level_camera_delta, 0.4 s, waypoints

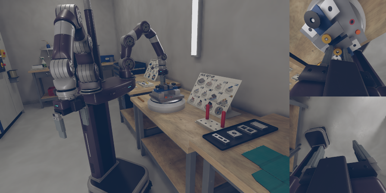R -284 282 549, 0 100 0, -48 0 -88, 94. L 139 321 1372, 0 100 0, -44 0 -90, 34. Base. Camera 537, -2 30 95, 100 6 0

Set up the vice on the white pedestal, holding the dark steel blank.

R500500501 L501500499500388500500 B500500500
